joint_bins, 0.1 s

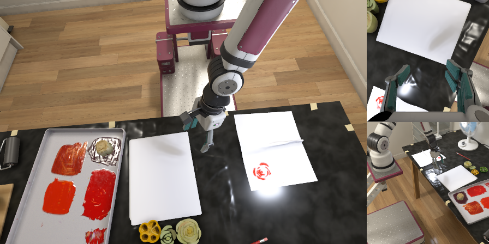R joints -26 51 -30 125 103 7 153, 668 -59 851, 19 -26 -95, -91 -40 -7, 82. Torso joints 478. Camera 885 -84 1422, -43 -2 -90, 7 100 -6

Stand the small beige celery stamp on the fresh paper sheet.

118 140 105 133 151 150 101 175 128
